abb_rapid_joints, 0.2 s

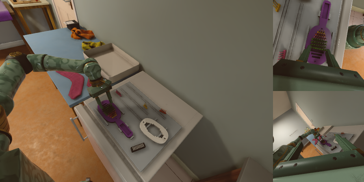R joints 21 56 20 128 -70 70 -29, 384 -196 335, 31 95 -5, 87 -30 -39, 110. L joints 79 79 -76 111 -98 82 -77, 424 352 48, 8 -46 -89, -99 -17 0, 50. Torso joints 276. Camera 300 -51 613, 42 53 -74, 84 -54 10
T_ROB_R: MoveAbsJ [21.3,56.0,19.9,127.6,-70.4,70.0,-29.2], vmax, fine, tool0;
T_ROB_R: g_MoveTo 110.0;
T_ROB_L: MoveAbsJ [79.2,79.3,-76.3,111.1,-98.2,81.7,-76.6], vmax, fine, tool0;
T_ROB_L: g_MoveTo 49.6;
Set_torso [276.0];

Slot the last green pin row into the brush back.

T_ROB_R: MoveAbsJ [21.5,56.1,19.7,127.6,-70.3,70.0,-29.2], vmax, fine, tool0;
T_ROB_L: MoveAbsJ [79.0,79.2,-76.4,110.9,-98.3,81.5,-76.8], vmax, fine, tool0;
T_ROB_L: g_MoveTo 41.8;
